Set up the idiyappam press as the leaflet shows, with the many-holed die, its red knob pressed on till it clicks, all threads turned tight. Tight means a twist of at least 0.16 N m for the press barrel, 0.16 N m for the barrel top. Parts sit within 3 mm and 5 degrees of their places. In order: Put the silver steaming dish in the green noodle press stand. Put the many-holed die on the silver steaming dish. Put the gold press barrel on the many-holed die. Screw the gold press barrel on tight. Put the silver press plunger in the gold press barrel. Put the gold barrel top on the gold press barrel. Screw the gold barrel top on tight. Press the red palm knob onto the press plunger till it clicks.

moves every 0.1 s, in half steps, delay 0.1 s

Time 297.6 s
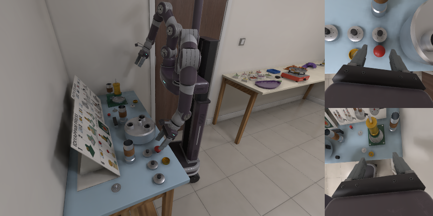C531 R449593584451583474453500588075e507490572 L500657408446583486475500597064e533540416

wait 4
R498500501 L498498501
hold
hold
hold
L492516501
L484532503501500502500
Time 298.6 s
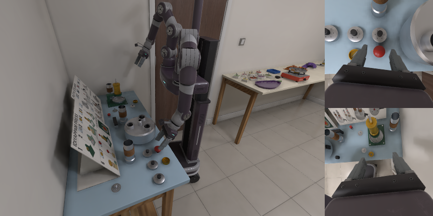C531 R449594584451583474453500588075e507490572 L500657408446583486475500597064e532539416

L485542505
R498500501 L490542502
L496532502
R501500502 L501518502
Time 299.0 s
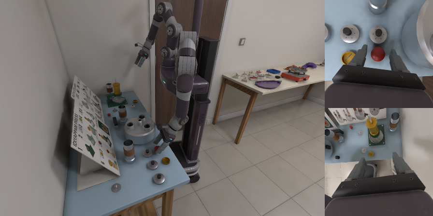C531 R449594584451583474453500588075e506490572 L497666409445583487476499597064e530548415

L501508502
hold
L500500500
hold
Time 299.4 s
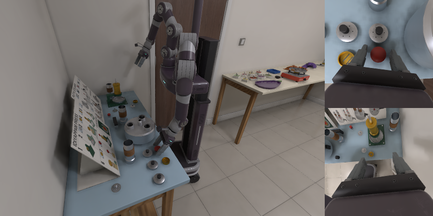C531 R449594584451583474453500588075e506490572 L497668409445583487475500597064e530551414

hold
hold
L501498502500500500464
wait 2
L500500500
